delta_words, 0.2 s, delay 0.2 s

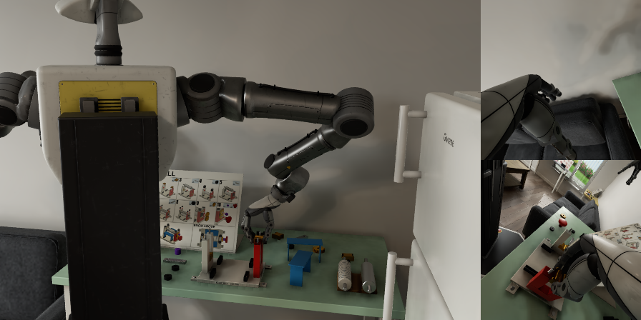R 64 573 1454, 1 100 0, -99 1 16, 22, tips 15 31 134, 25 69 135, 7 69 135, -11 69 131. L -690 307 1704, 0 100 0, 23 0 -97, 104, tips 9 10 133, 25 -112 135, 7 -113 135, -11 -113 131. Base. Camera 707, 0 21 98, 100 -1 0

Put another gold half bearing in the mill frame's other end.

R down 39 close 15t501518495i499490497m500496499r500496499 L right 0 tipaway 0 B500500500
